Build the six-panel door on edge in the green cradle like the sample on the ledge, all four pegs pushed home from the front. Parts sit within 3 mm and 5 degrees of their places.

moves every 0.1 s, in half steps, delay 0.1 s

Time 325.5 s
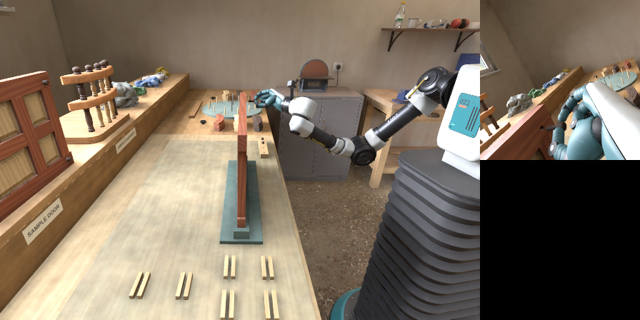C525 R517569527406529515504466594002t518534606i519559608m506544568r490542560l479541554e625611501

hold
hold
R502496498502504498500
R498494498501510496500
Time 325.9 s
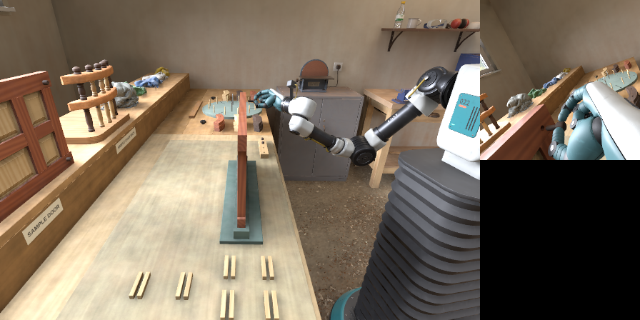C525 R517569527405529515504466594002t518534606i519559608m506544568r490542560l479541554e625611501

R491494497
R486494498
R482496499
R484496498
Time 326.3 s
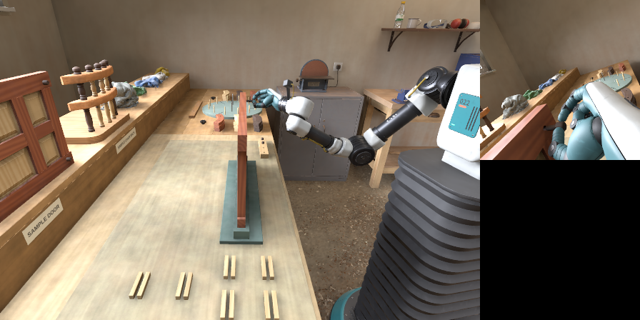C525 R514569527407531519508465593002t518534606i519559608m506544568r490542560l479541554e622609499

R490496498
hold
hold
hold
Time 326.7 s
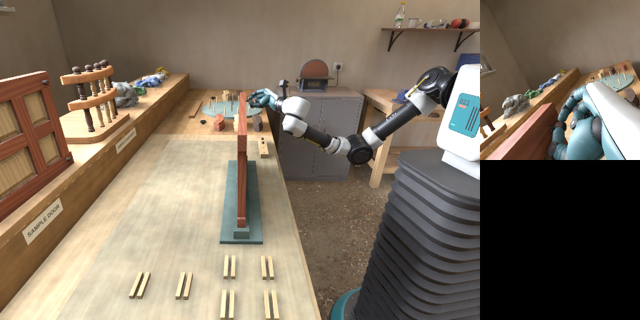C525 R512569527407531519508465593002t518534606i519559608m506544568r490542560l479541554e620608498

R502496498
R496496499500502498500
R491494497501504496500
R490494498501506496500
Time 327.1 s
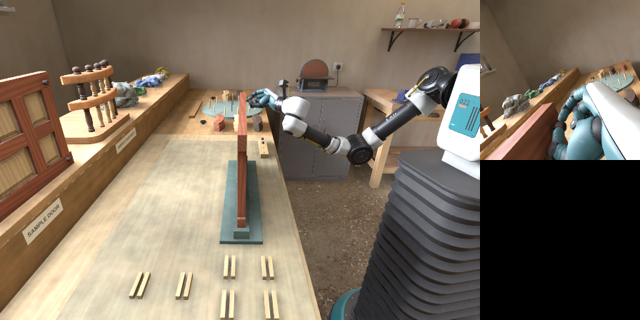C525 R511569527407532520508465593002t518534606i519559608m506544568r490542560l479541554e619607497

R490496498
R491496497500504498500
hold
hold
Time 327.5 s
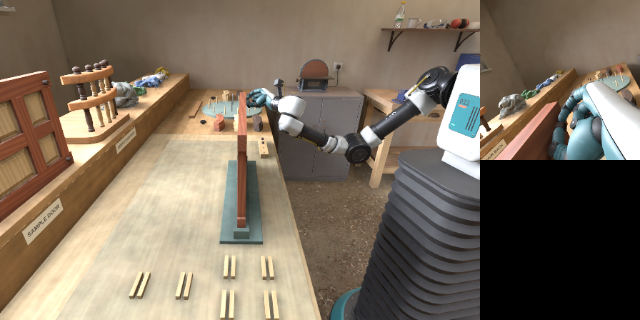C525 R509569527409533523510465593002t518534606i519559608m506544568r490542560l479541554e617606496

hold
hold
Rt500501500
Ri500499500
Rt500498500i500502500
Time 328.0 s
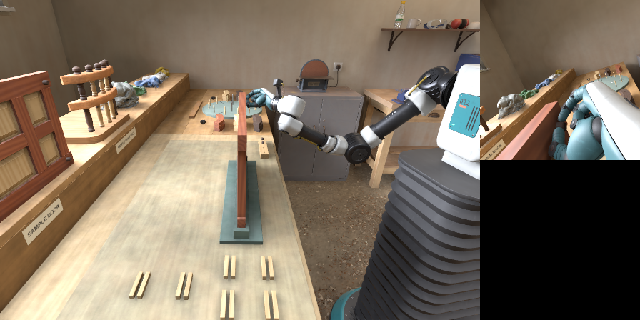C525 R509569527409534523510465593002t518534606i519559608m506544568r490542560l479541554e617605495

Rt500496500i500504500
Rt500494501i500505500
hold
Rt500497500
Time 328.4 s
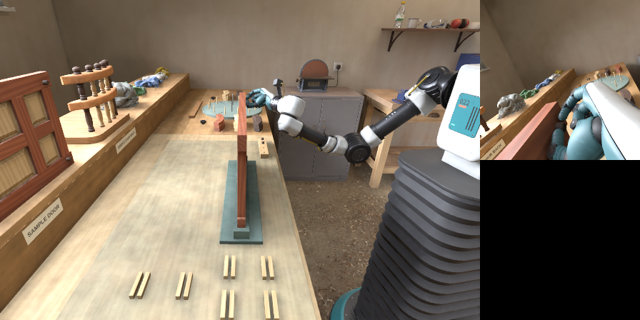C525 R509569527409534523510465593008t518530606i519563608m506544568r490542560l479541554e617605495

hold
R510496499t500497500i499503500m500500502r500500502l500500501
R529500502500500498500m500500504l500499503
R544508510501500492500m500500505l500498503
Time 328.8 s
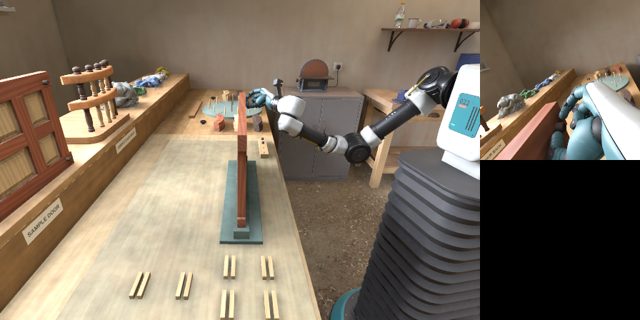C525 R509569527409534523510465593011t518528606i519564608m506544568r490542561l479540555e617606495

R538528527503502481500t499500500i499501500m500500504r500500502l501499503
R525544543504502471500r500500502l500500502
R514554553505502463500t500501500m500500502r500500502
R510556553504500461500r500500502l500500502
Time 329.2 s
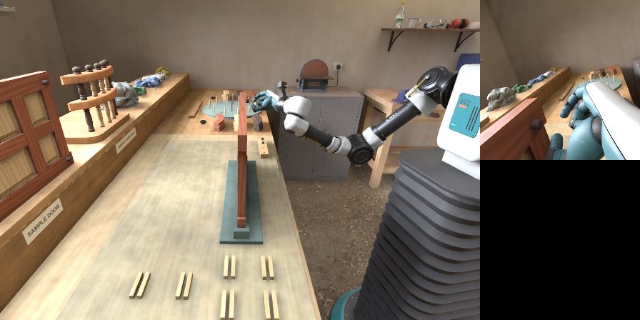C525 R516577533415547524505462592014t517527606i517567608m506544573r490541564l479539558e622608503

R508556551502500461500
R510556551502500461500r500499501
R510554551502498461500
R510554553502498461500r500499501
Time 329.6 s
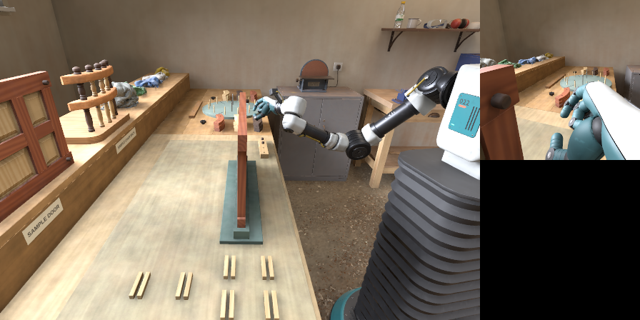C525 R518588543429565525496460592013t517527606i517567608m506544574r490541565l478539560e623607509

R510552553500496462500
R512550551500496462500
R514550551498496462500
R513550549499494464500
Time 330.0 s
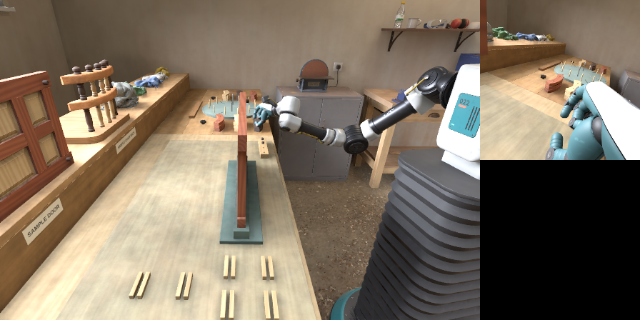C525 R521603556452584524481463591013t517527606i517567608m506544574r490540566l478539560e623603517

R516550550497494464500
R516550552496492462500
R518548550494490462500
R518548550495490464500
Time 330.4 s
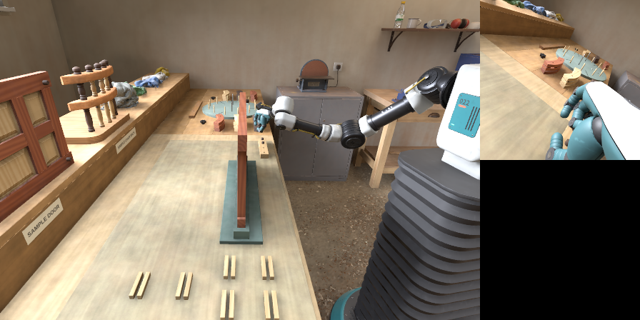C525 R524613565471594520469471590013t517527606i517567608m506544574r490540566l478539560e622600521

R520546552493490467500
R522546551491488467500
R526546551491486467500
R525542547492486471500
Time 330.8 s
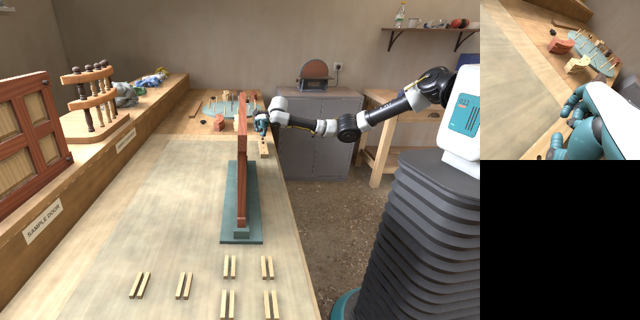C525 R529626577498599513454488588013t517527606i517567608m506544574r490540566l478539560e617593525

R521534535493488477500
R516522524494490485500
R510508511
hold
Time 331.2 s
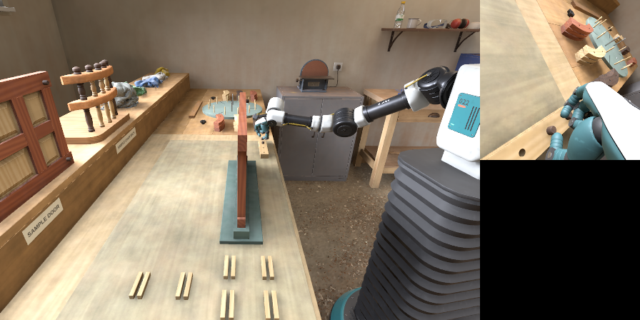C525 R532632584511599508447499585013t517527606i517567608m506544574r490540566l478539560e615589526

R504494497500500500500
hold
hold
R504510499
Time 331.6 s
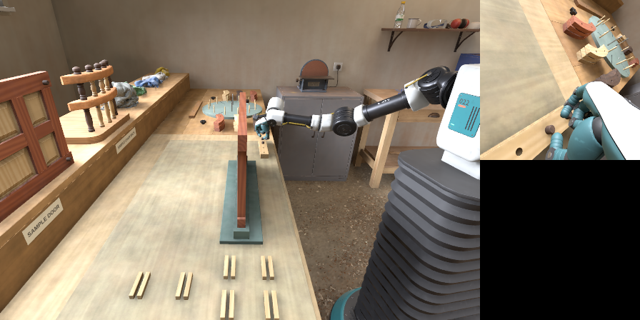C525 R533633585512599507446500584013t517527606i517567608m506544574r490540566l478539560e614589526

R509530503t500502500i500497500
R510540502t500502499i500498499m500500499r500500499l500500499
R510534501500502502500t500501500i500499500m499500500r500499500
R508522499t500501499i500499499r500500499
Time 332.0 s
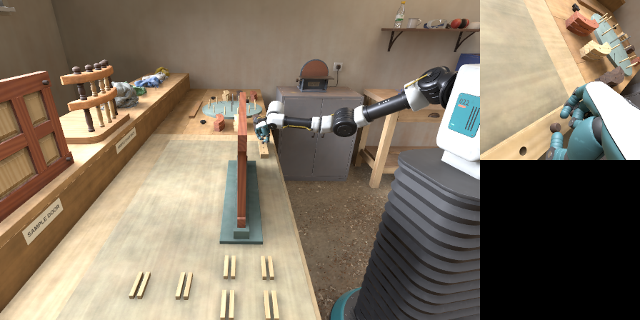C525 R534639585512599507446500584011t517528606i518565608m506544574r490540566l478539560e615590525

R506506499500500500500t500500501i500499500r500500501l501500500
Rt500501500r500501500
Rt500503499i500497499m501500498r500501498l501500499
Rt501504498i501496499m501500497r500500497l500500497
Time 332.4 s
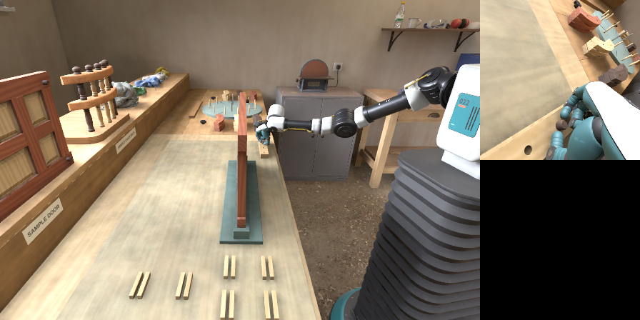C525 R534641585512599507447500585010t517529606i518565607m506543574r490540566l479539559e615590525

Ri501495499r500500497l501500497
Rt500503499m500500497r500500497
Rt500502500i500497500m500500497r500500497l501501498
Rt500502500m500500497l500500498
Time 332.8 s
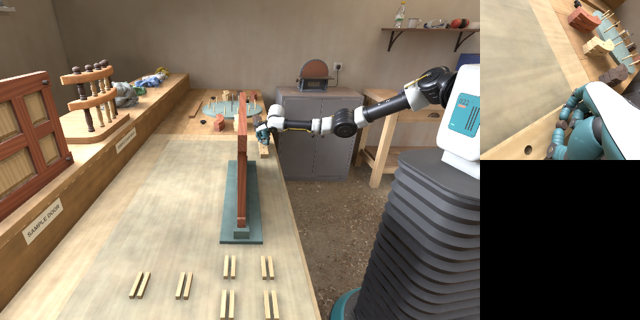C525 R534641585512599507447500585003t518533605i519560606m507543570r490540562l479539556e615590525

Rt500502500i500497500m500500497r500500497l500500498
Rt500503499m500500497l500500498
Ri501496499m500500497r500501497l500501498
Rm500500497l500501498
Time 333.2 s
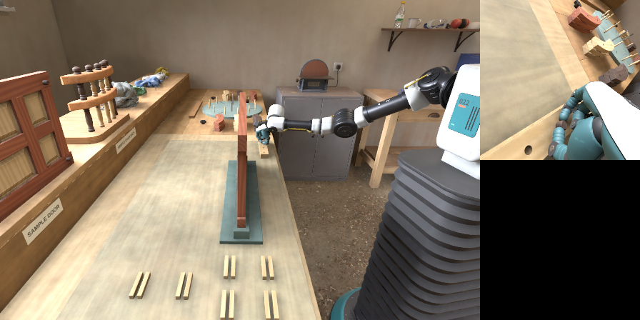C525 R534641585512599507447500585002t518534605i518559607m507543567r490540560l479539554e615590525

Rt500503499r500501498l500501498
R504492497m500501498
R504488497r499501499l500501499
R504480499i500495498r499501499
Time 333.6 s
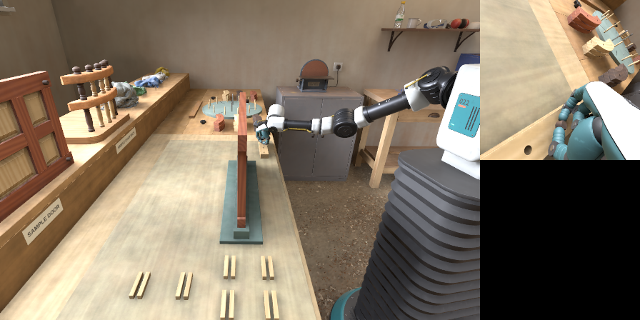C525 R534641585512599507447500585002t518534605i519559607m507544564r490541557l479541552e615590525

R504474499t500504499m500501499
R504468497r500501499
R504464497
R504466497
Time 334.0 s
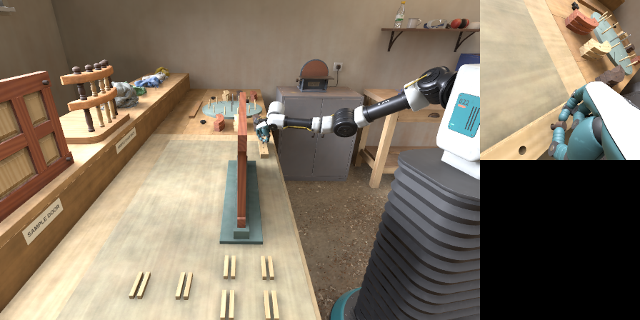C525 R534636586512599507447500585003t518534606i518559607m507545563r490542556l478541551e616590527

R504472497
R504482497
Rt500503499i500497499
Rt500501499i500499499m500499502r500500501l500500501
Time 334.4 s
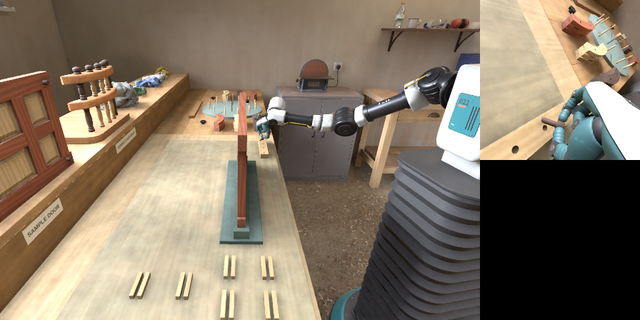C525 R534632585512599507447500585002t518535606i518558607m507545562r490543556l478541551e616589528

Rm500499503r500499502l501499502
Rm500499504r500499503l501499503
R503492493498502502500t500502500i500498500r500499503
R505486479494510503500
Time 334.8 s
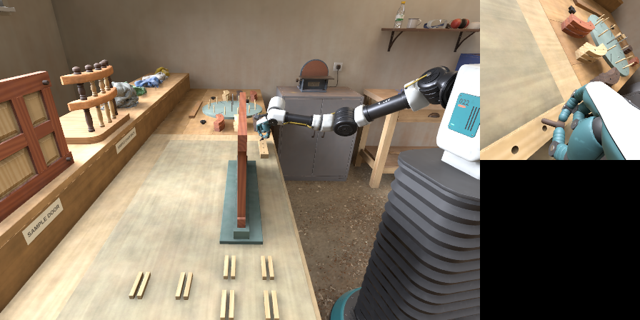C525 R534632585512599507447500585002t518535605i518559607m507544565r490542558l479541553e616589528

R507480463491518505500
R506474445487524508500i501497498m500500501
R509468436485526510500
R510464430485528510500t501503499
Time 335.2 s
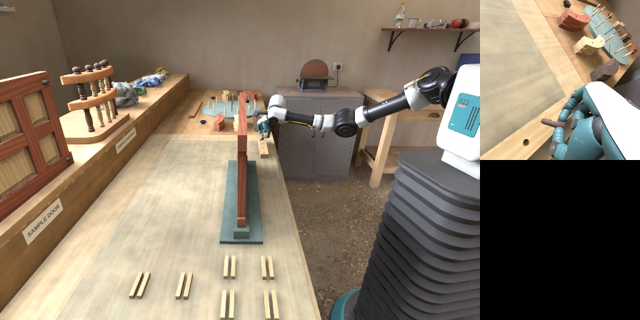C525 R534629579508600500456504590002t517535606i518559608m507544567r490541560l479540554e617591527

R511462428488530512500i500497498
R513460421492530513500t500504498i500496498m500500499r500501499l500500499
R514456419496528515500t500505498m500500498r500501498
R516452415501528518500i501495498m500500497l500501498
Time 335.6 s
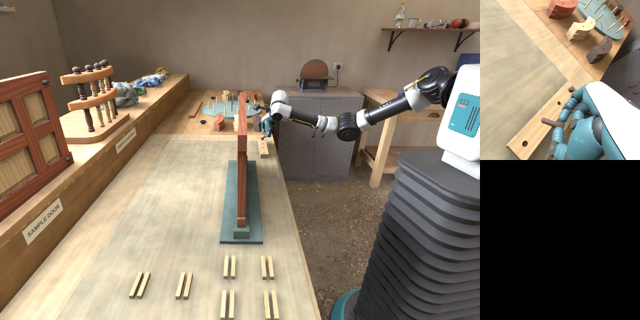C525 R536622564498600491475508597002t518535606i518558607m507544567r490541560l479540554e619595525

R516452417507526519500r500501498
R518452416511524521500m500501498r500501498l500501498
R519454422513520520500m500501498
R519458435515516518500
